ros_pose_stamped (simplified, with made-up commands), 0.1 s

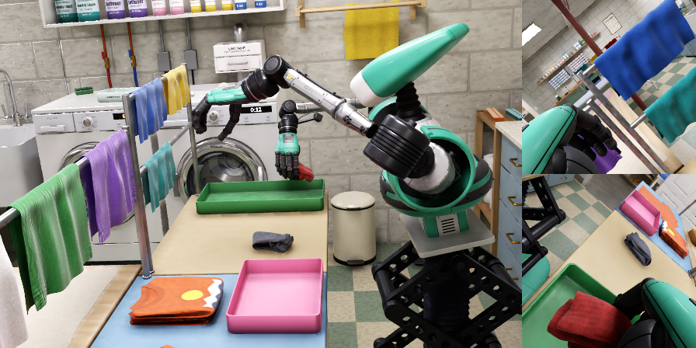R 375 -346 93, 0 1 -100, 5 100 1, 12, tips 15 32 125, 21 60 125, 4 58 125, -13 54 122, -28 55 109. L 556 175 371, 41 -10 -91, -88 22 -42, 32, tips 15 -23 124, 21 -70 125, 4 -71 126, -12 -71 122, -27 -74 109. Base. Camera 369 1550 675, 6 -96 -29, -100 -4 -8
right_pose: {position: {x: 0.3749, y: -0.3460, z: 0.0925}, orientation: {x: -0.025, y: -1.000, z: -0.003, w: 0.000}}
right_gripper: {position: 0.0123}
right_thumb: {thumb_x: 0.0150, thumb_y: 0.0317, thumb_z: 0.1246}
right_index: {index_x: 0.0211, index_y: 0.0598, index_z: 0.1252}
right_middle: {middle_x: 0.0042, middle_y: 0.0584, middle_z: 0.1251}
right_ring: {ring_x: -0.0128, ring_y: 0.0539, ring_z: 0.1220}
right_little: {little_x: -0.0276, little_y: 0.0554, little_z: 0.1092}
left_pose: {position: {x: 0.5562, y: 0.1750, z: 0.3706}, orientation: {x: -0.600, y: 0.770, z: -0.169, w: 0.132}}
left_gripper: {position: 0.0324}
left_thumb: {thumb_x: 0.0146, thumb_y: -0.0233, thumb_z: 0.1243}
left_index: {index_x: 0.0209, index_y: -0.0705, index_z: 0.1255}
left_middle: {middle_x: 0.0039, middle_y: -0.0709, middle_z: 0.1256}
left_ring: {ring_x: -0.0123, ring_y: -0.0714, ring_z: 0.1218}
left_little: {little_x: -0.0273, little_y: -0.0736, little_z: 0.1093}
base: {forward: 0.0000, left: 0.0000, turn_left: 0.000}

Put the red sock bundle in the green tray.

right_pose: {position: {x: 0.3689, y: -0.3677, z: 0.0812}, orientation: {x: -0.025, y: -1.000, z: -0.001, w: 0.002}}
right_gripper: {position: 0.0105}
right_thumb: {thumb_x: 0.0152, thumb_y: 0.0332, thumb_z: 0.1243}
right_index: {index_x: 0.0211, index_y: 0.0588, index_z: 0.1250}
right_middle: {middle_x: 0.0042, middle_y: 0.0578, middle_z: 0.1251}
right_ring: {ring_x: -0.0128, ring_y: 0.0544, ring_z: 0.1219}
right_little: {little_x: -0.0275, little_y: 0.0558, little_z: 0.1092}
left_pose: {position: {x: 0.5564, y: 0.1751, z: 0.3705}, orientation: {x: -0.600, y: 0.770, z: -0.169, w: 0.133}}
left_gripper: {position: 0.0327}
left_thumb: {thumb_x: 0.0147, thumb_y: -0.0230, thumb_z: 0.1243}
left_index: {index_x: 0.0209, index_y: -0.0704, index_z: 0.1255}
left_middle: {middle_x: 0.0038, middle_y: -0.0703, middle_z: 0.1250}
left_little: {little_x: -0.0272, little_y: -0.0737, little_z: 0.1093}
base: {forward: 0.0000, left: -0.0001, turn_left: 0.000}
